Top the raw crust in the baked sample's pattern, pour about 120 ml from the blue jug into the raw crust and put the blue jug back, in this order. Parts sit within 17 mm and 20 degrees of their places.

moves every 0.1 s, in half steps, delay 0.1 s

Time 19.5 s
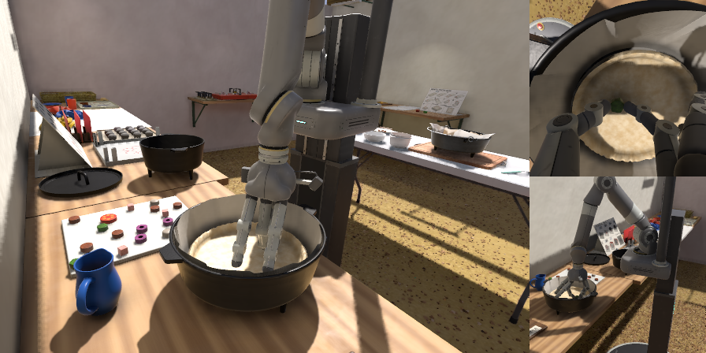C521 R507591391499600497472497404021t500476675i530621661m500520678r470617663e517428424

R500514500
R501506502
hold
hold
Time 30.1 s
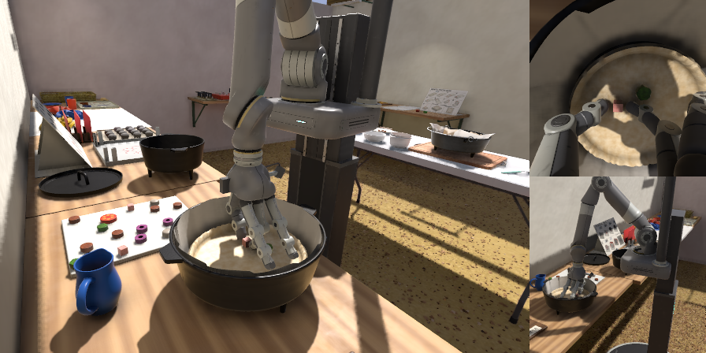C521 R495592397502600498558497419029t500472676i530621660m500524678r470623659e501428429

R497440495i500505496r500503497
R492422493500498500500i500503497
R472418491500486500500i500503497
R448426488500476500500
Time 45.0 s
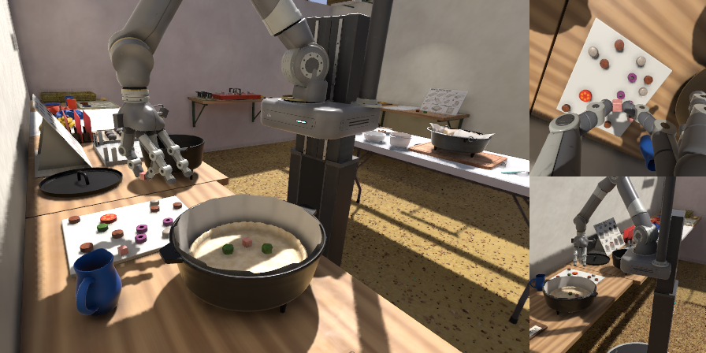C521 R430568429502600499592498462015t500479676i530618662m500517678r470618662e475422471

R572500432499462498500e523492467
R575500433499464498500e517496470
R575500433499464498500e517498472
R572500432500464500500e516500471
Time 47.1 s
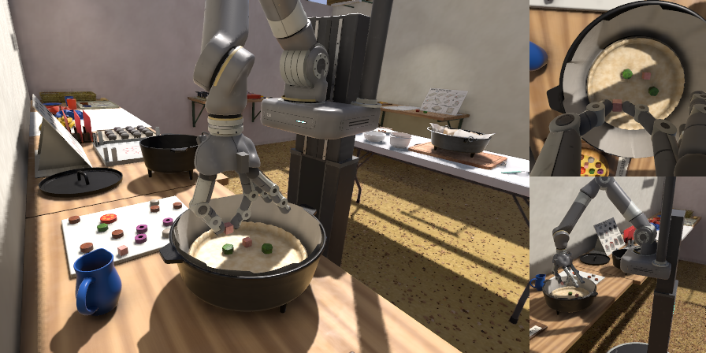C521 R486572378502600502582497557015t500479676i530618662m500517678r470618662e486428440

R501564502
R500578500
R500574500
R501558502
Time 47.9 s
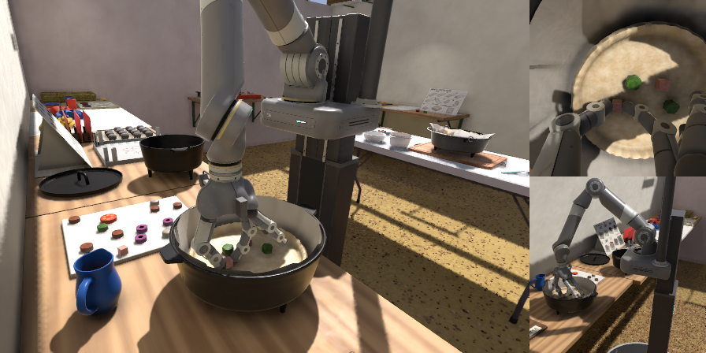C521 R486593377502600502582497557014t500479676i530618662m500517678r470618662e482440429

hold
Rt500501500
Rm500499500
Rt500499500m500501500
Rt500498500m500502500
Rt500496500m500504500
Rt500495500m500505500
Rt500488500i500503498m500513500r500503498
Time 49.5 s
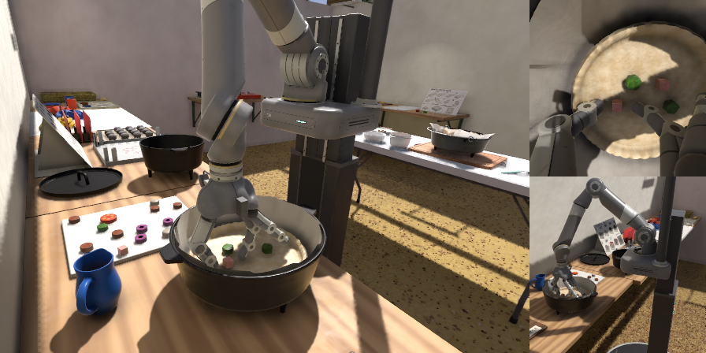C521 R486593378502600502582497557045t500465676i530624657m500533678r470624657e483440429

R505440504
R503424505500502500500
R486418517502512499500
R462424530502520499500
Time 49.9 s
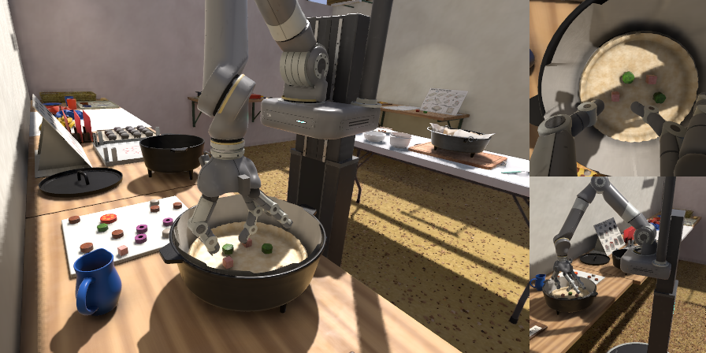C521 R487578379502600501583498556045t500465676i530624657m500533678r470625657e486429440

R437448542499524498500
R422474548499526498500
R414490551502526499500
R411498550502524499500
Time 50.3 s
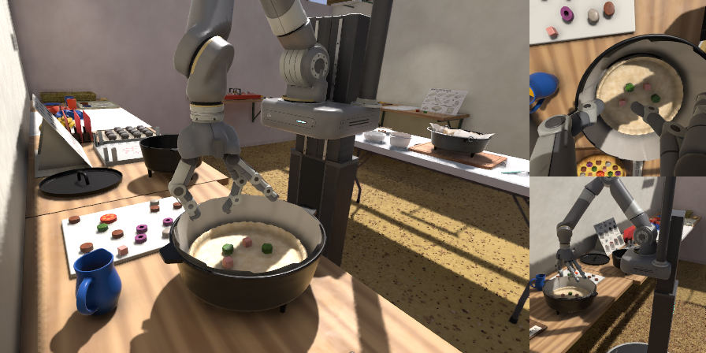C521 R475568387503600500591498541045t500465676i530624657m500533678r470625657e484424449

R410504553500524500500
R411508554501524502500
R413512553501524502500
R414516551501524502500
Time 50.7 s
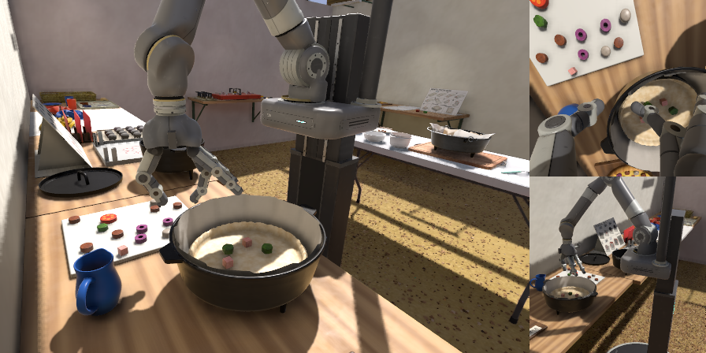C521 R453569400503600501598497522045t500465676i530624657m500533678r470625657e476425458

R415520550500524500500e470516517
R416526551500524500500
R418530550499524503500
R418534550499524503500
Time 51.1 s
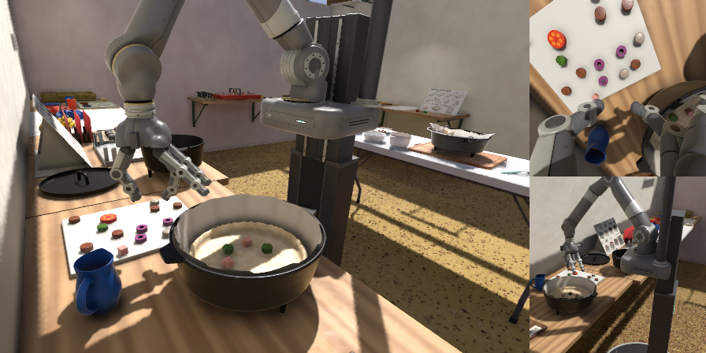C521 R436573409503600500600497505045t500465676i530624657m500533678r470625657e471429461

R421538551501524502500
R423540550501524502500
R423542550501526502500
R425542546498524501500
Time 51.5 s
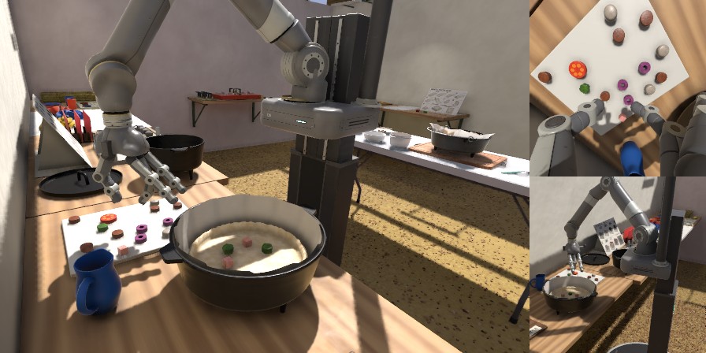C521 R418582421502600500599498486045t500465676i530624657m500533678r470625657e461436465

R430540546498522501500
R438536541501520502500
R452526529501516502500
R466518521501510502500
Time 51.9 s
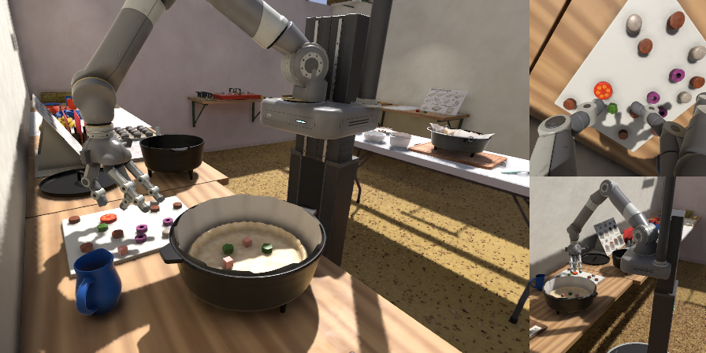C521 R401591431503600500595497468045t500465676i530624657m500533678r470625657e451448469

R480512513499506503500
R490506506
hold
hold
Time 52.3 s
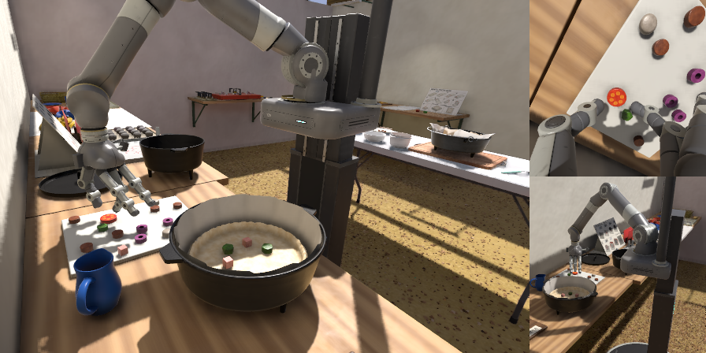C521 R397594434502600499593498464045t500465676i530624657m500533678r470625657e450450470

hold
R501524502
R499548503
R498544501
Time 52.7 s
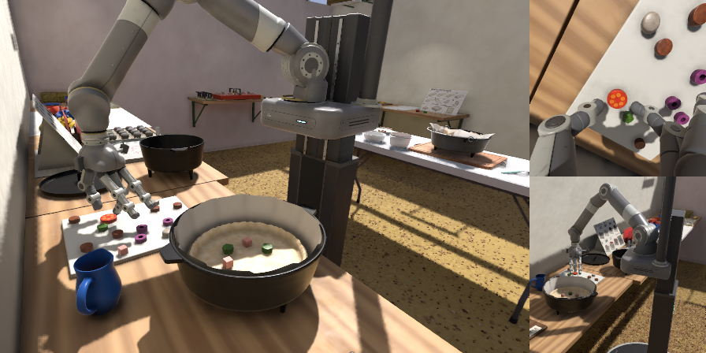C521 R398597434502600499593498464045t500465676i530624657m500533678r470625657e449451470

R497522499
R500506500
hold
hold
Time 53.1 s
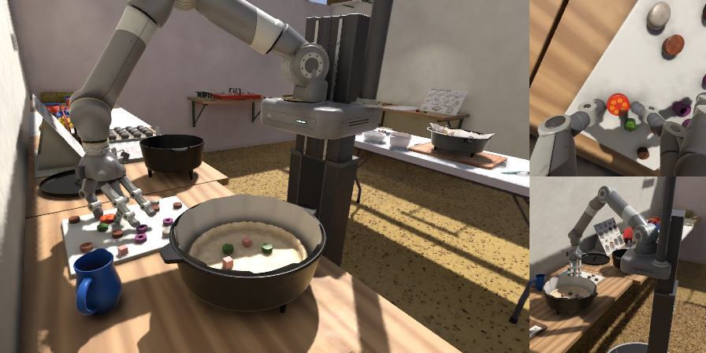C521 R397601434501600499593499464044t500465676i530624657m500533678r470625657e447455469

Rt500504500m500496500
Rm500495500
Rt500505500m500495500
Rt500505500m500495500
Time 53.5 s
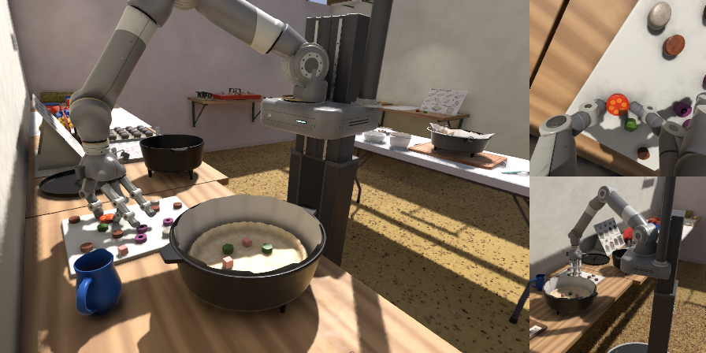C521 R397602434501600499593499464039t500467676i530624657m500529678r470625657e447455469

Rm500495500
Rt500501500i500499501m500497499r500498501
Ri500497503r500496504
Ri500496503r500495505
R502498499t500502499m500497499r500495505
R502488499i500498502r500498501
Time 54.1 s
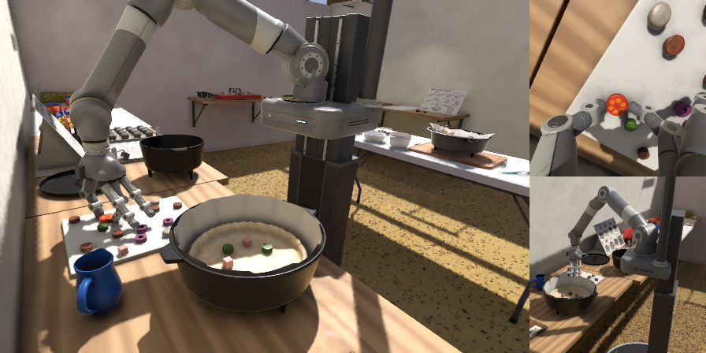C521 R397601434501600499593499464036t500468676i530621660m500527678r470621661e447455469

R502474499i500496503
R511454496500504500500
R527440487502506499500
R553438472501510497500
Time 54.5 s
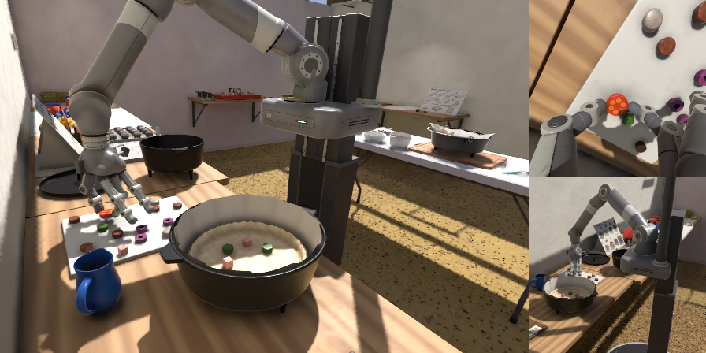C521 R398596434501600499593499463035t500469676i530617663m500527678r470615665e450450469

R575446462499514498500
R586452457500514500500
R591456454500514500500
R593460453501516497500
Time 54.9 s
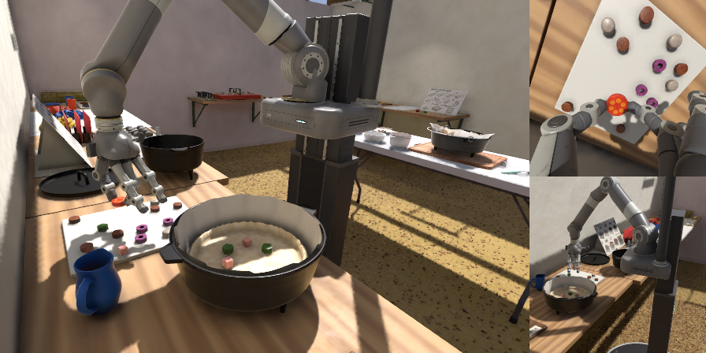C521 R413584426501600499589499455035t500469675i530616664m500527678r470615665e460437466

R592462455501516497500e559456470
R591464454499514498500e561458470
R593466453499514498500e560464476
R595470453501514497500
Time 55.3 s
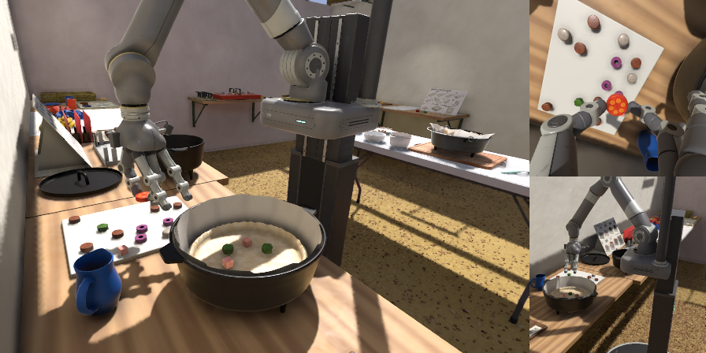C521 R433575416501600498583498445035t500469675i530616664m500527678r470615665e474427459

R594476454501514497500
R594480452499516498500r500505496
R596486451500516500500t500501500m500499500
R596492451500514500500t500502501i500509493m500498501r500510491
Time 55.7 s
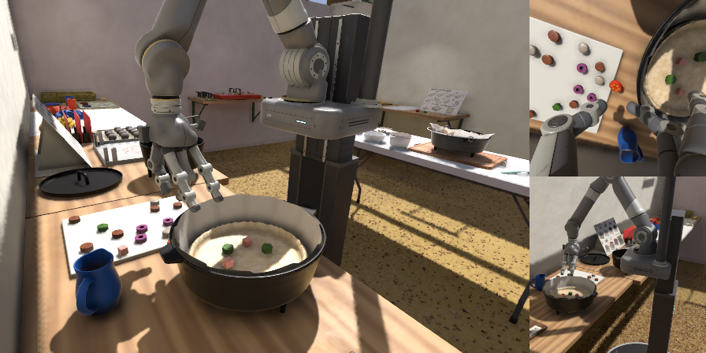C521 R454569406502600498576497435032t500470675i530616664m500525677r470615665e487420454

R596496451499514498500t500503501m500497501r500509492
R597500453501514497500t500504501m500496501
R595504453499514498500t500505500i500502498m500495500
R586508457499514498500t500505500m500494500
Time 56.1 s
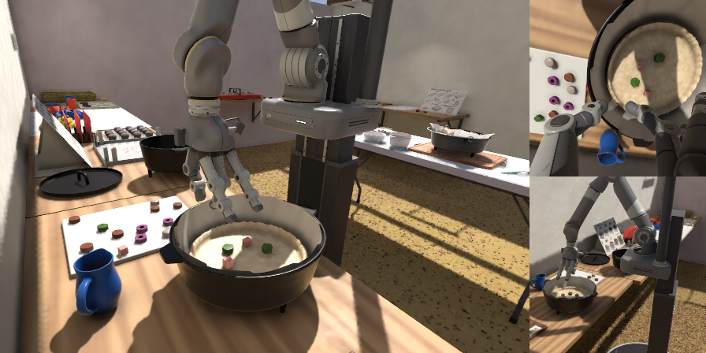C521 R476568395501600498568498427027t500472676i530624657m500523678r470620661e498418448

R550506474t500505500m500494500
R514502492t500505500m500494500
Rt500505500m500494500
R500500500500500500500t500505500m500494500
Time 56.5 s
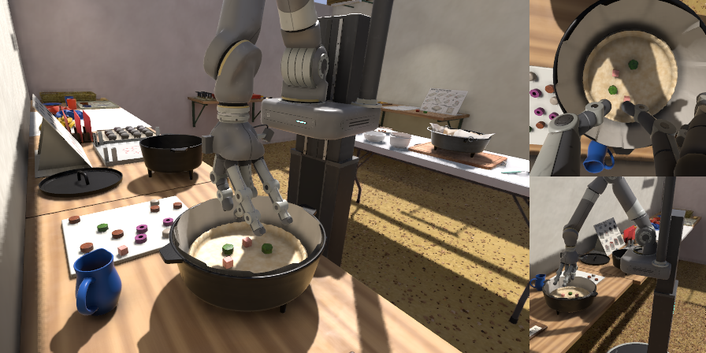C521 R488569389502600498563497423013t500478676i530625657m500515678r470621661e503418443

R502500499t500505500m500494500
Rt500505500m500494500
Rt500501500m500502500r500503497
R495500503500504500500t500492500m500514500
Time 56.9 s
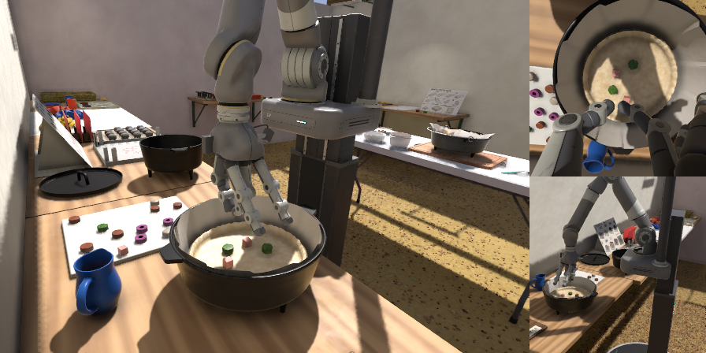C521 R488569389502600498563498423003t500483676i530625657m500509679r470621661e503418443

R490498506502512499500t500482500m500523500
R483498510501520497500t500481500m500522500r500503497
R476498514501526497500r500503497
R470496517501532497500r500503497
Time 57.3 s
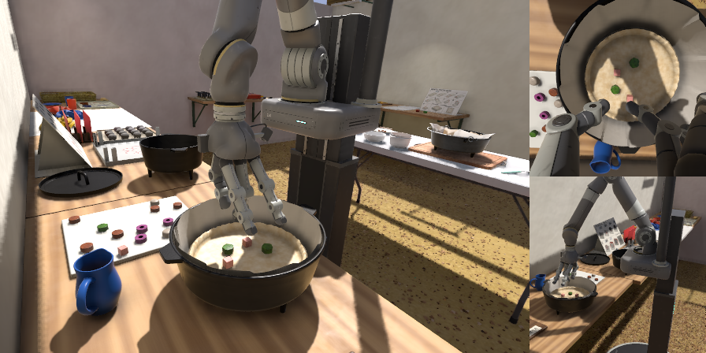C521 R485569390503600498554497416038t500469676i530625657m500530679r470619662e502418444

R468496516501534497500r500503497
R468496516503534496500r500503497
R468498516503536496500
R468498516501536497500
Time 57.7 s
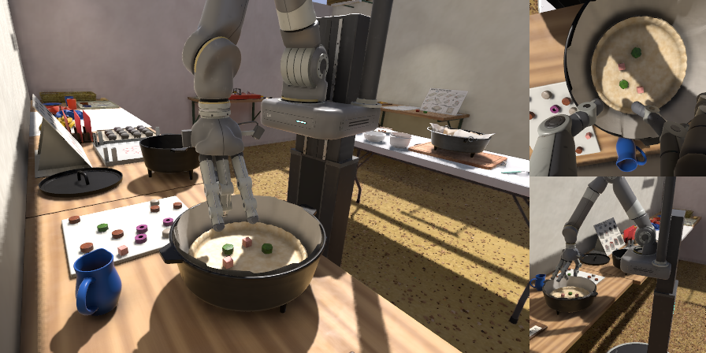C521 R479568393504600499534497406047t500464676i530625657m500534679r470617664e500418445

R467496519501534497500
R467496519501534497500r500506495
R468496516501536497500
R468496516500536496500
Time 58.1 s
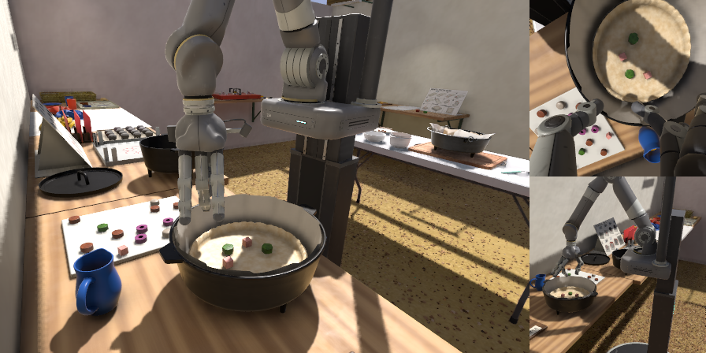C521 R472568397506600498507498400047t500464676i530625657m500534679r470616664e498418447

R469496518500534496500r500505496
R467498519500534496500r500505496
R469498518500536496500r500505496
R469500518501536497500r500504496
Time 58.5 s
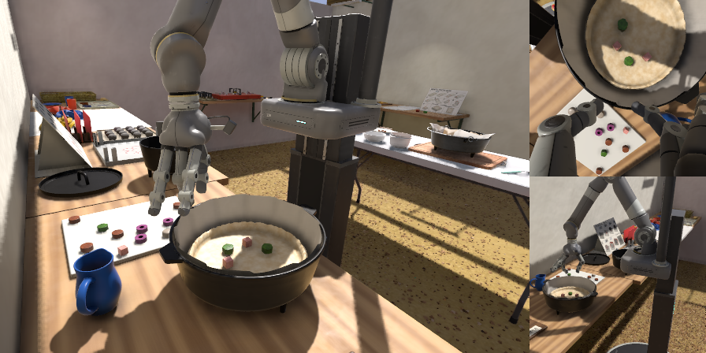C521 R464567401509600496480498402047t500464676i530625657m500534679r470621661e495418449

R467502519499536498500
R469506518498536497500
R470510517498534497500
R472516516498534497500
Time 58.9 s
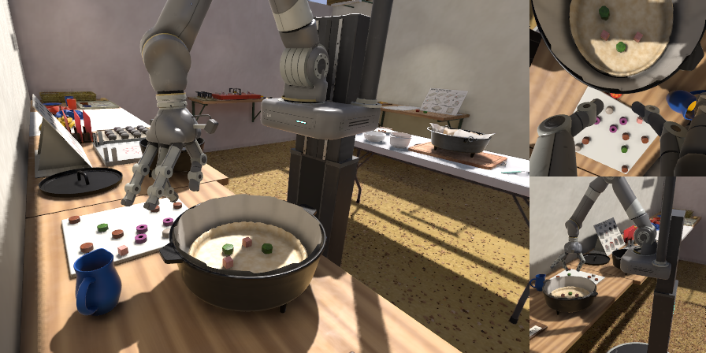C521 R458567405510599493453498412047t500464676i530625657m500534679r470624657e492419450

R476522514498534497500
R483546510499526498500
R493574504500514500500
R503588498
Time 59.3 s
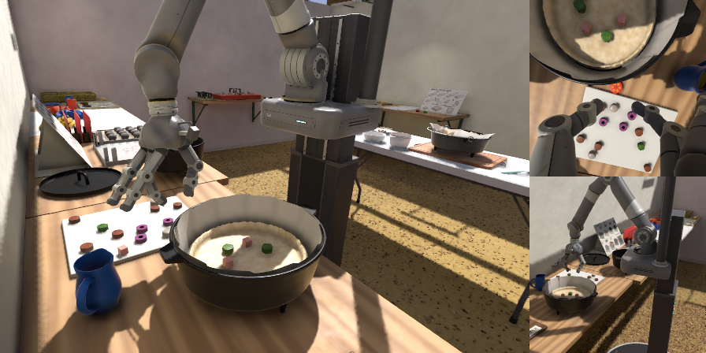C521 R452576408510599489432499426047t500464676i530625657m500534679r470624657e484425447

R510586494
R513570495
R513550495
R507530496498500501500
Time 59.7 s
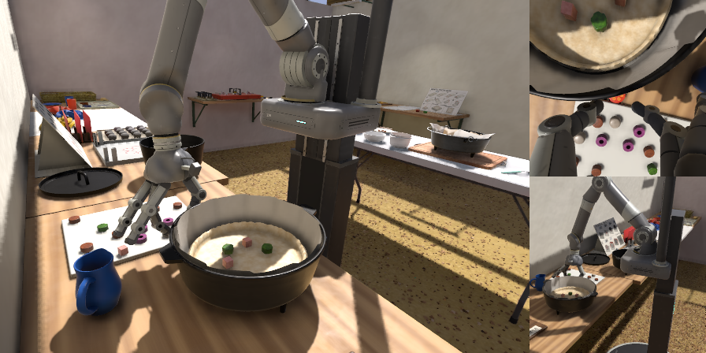C521 R454592407510599489432499427047t500464676i530625657m500534679r470624657e477434442

R503516498
hold
hold
R500526500
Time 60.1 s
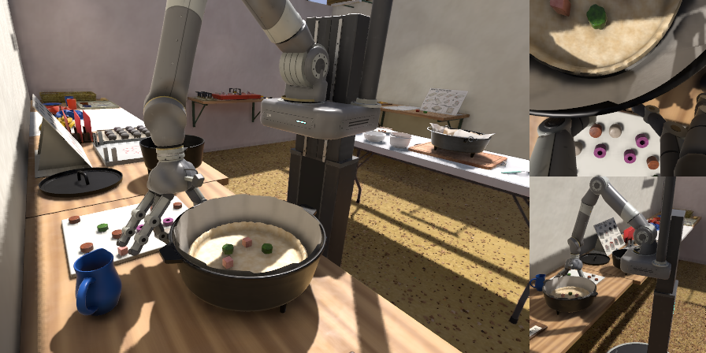C521 R455596406510599489432499427047t500464676i530625657m500534679r470624657e474437441

R500548500
R498542501
R498522501
R503508501
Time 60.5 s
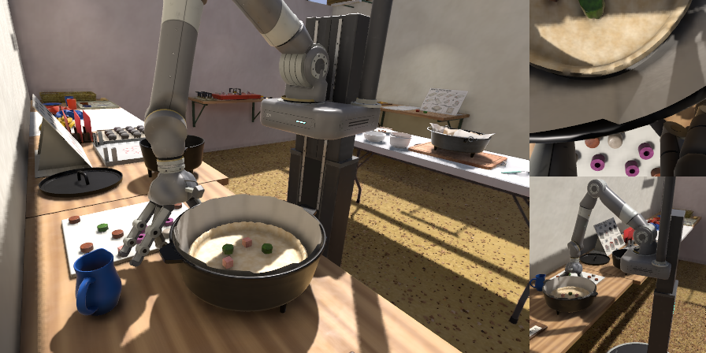C521 R455604406510599489432499427047t500464676i530625657m500534679r470624657e470442439

hold
hold
Rt500504500m500494499
hold
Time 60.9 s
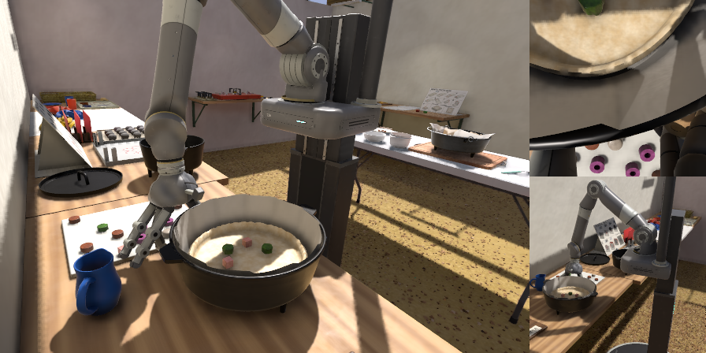C521 R455604406510599489432499427046t500465675i530625657m500534678r470624657e470443439

hold
Rt500504500m500495500
Rt500504500
Rt500504500m500496500
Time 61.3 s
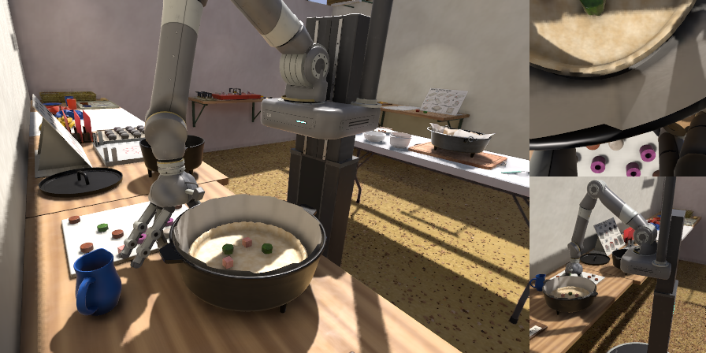C521 R455604407510599489432499427039t500466676i530625657m500528678r470624657e470443439

Rt500504500m500496500
Rt500501500i500499501m500498500r500499501
Ri500496504r500496504
Rt500503499i500494505m500498499r500495505
R499502498i500495504r500494505
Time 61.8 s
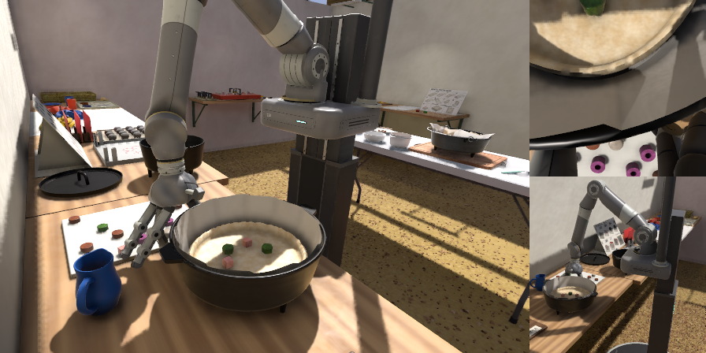C521 R455604406510599490432499427036t500466676i530622660m500526678r470622659e470443439

Rr500498502
R499494498t500503500i500497502
R497484499r500499501
R497466502r500499500
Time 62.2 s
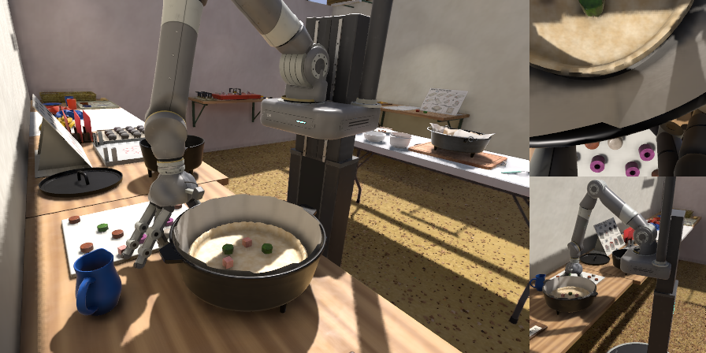C521 R455603406510599489432499427035t500468676i530617663m500526678r470620661e471441439

R493444504i500499501
R490424506
R488412507500498500500e550440525
R488414507500490500500e552446524
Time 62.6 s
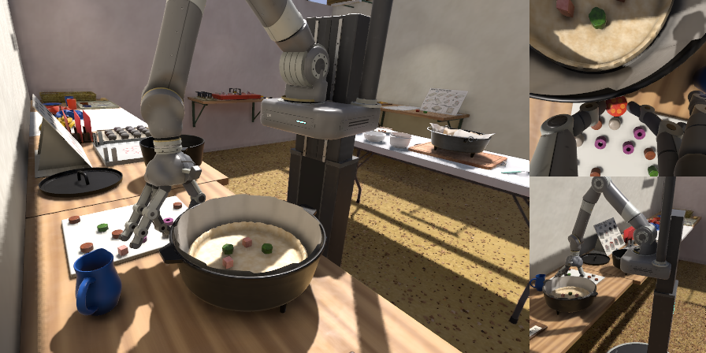C521 R452587407509599488432498427034t500468676i530616664m500526678r470614666e479430445

R491428505503476501500e539460521
R496442500504468503500e533470518
R503446496504466503500
R516450491504466503500
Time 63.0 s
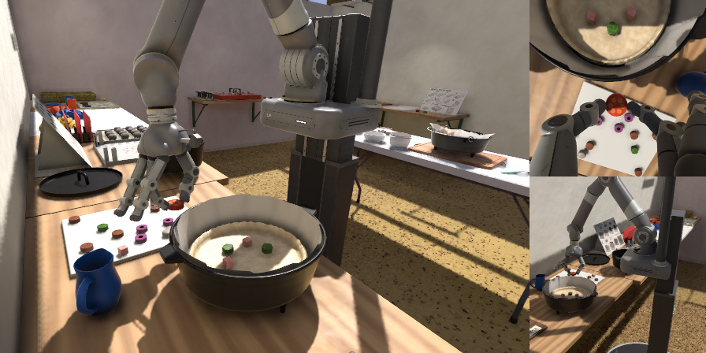C521 R451574408510599491446498416034t500468676i530616664m500526678r470613666e485424448

R528458484502464503500
R540470478502464503500m500497500r500506495
R548482475502466503500
R552492473501466502500
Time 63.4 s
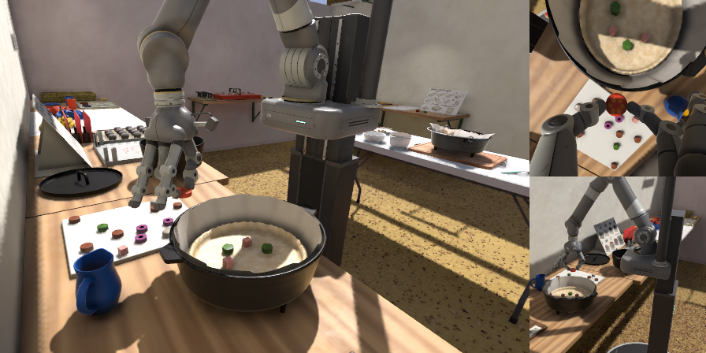C521 R458566404509600495471498404034t500468676i530616664m500525678r470614666e493419451

R551498472501466502500m500497499
R551502472500466504500t500502500
R552502473500466504500
R553502475499466503500
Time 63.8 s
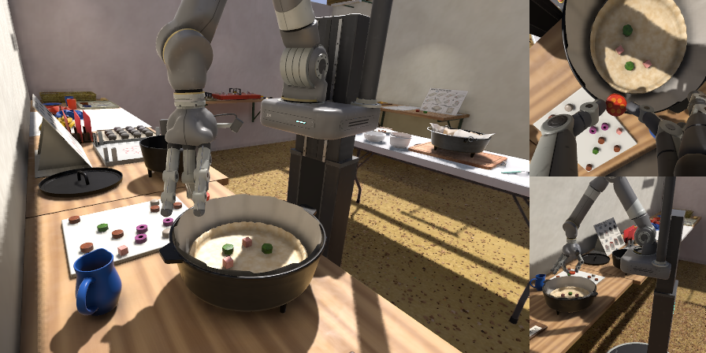C521 R471566398506600498501498400033t500468676i530616664m500525678r470615665e499417448

R552502473499466503500
R552502473499466503500
R552504473499466503500
R550506474497466504500
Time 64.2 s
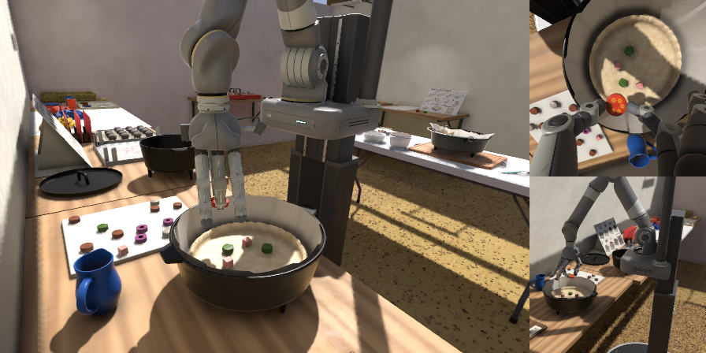C521 R483566392504600499527498404033t500468676i530616664m500525678r470615665e503417446

R550510474497466504500
R546514476497466504500
R541520479498470501500
R532520484498476501500
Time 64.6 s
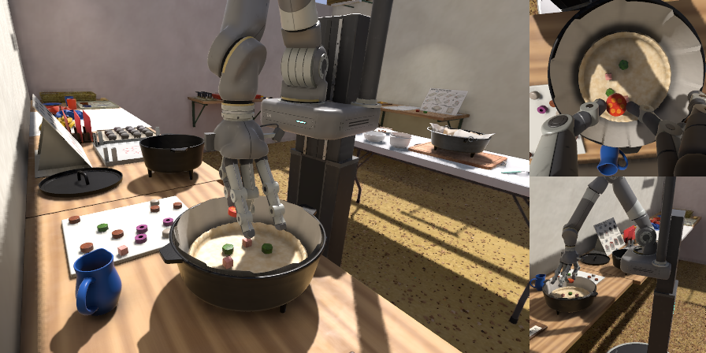C521 R493569386502600498551497414033t500468676i530616664m500525678r470615665e505419441

R521518488498482501500
R513514495498488501500
R507506496498494501500
R502502499
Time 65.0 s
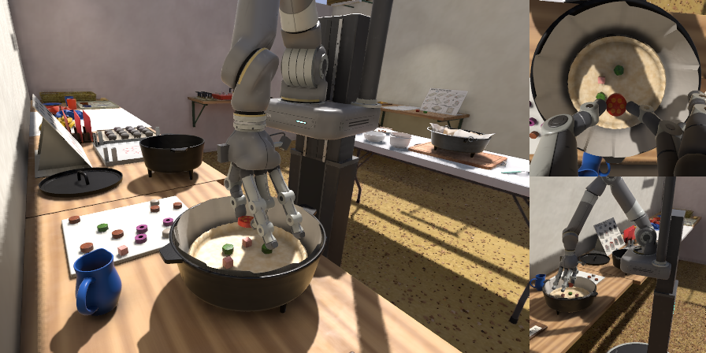C521 R496572385502600498559497419033t500469676i530616664m500525678r470615665e506420439

R500500500500498500500
hold
hold
R503530501
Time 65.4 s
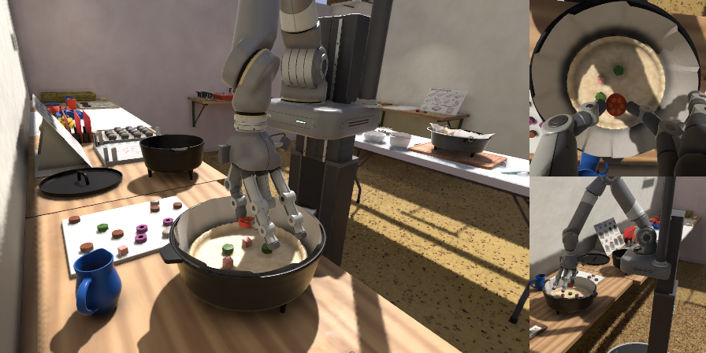C521 R496572385502600498560497420033t500469676i530616664m500524678r470615665e506420439

R504562500
R502580499
R500576500
R501558502
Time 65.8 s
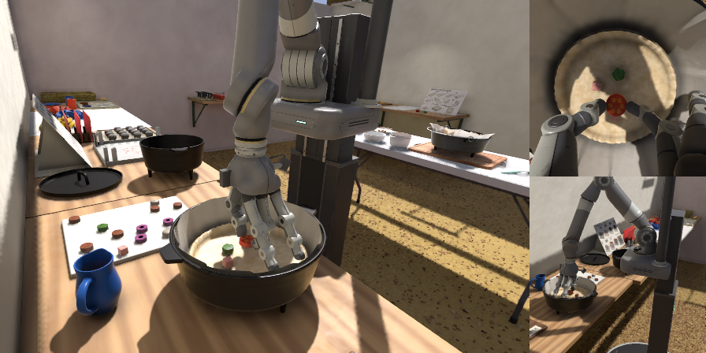C521 R497588385502600498560497420033t500469676i530616664m500524678r470615665e502429428

R500536500
R500516500
hold
hold
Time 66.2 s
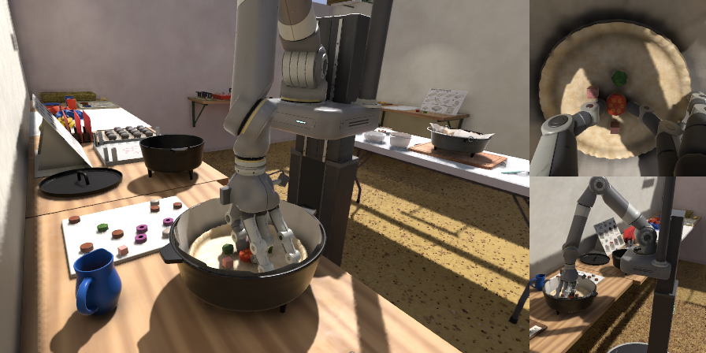C521 R497593384502600498560497420032t500469676i530616664m500524678r470615665e502433424

Rr500504497
Rt500501500m500499500r500501499
Rt500499500m500501500r500500501
Rt500497500m500502500r500499501
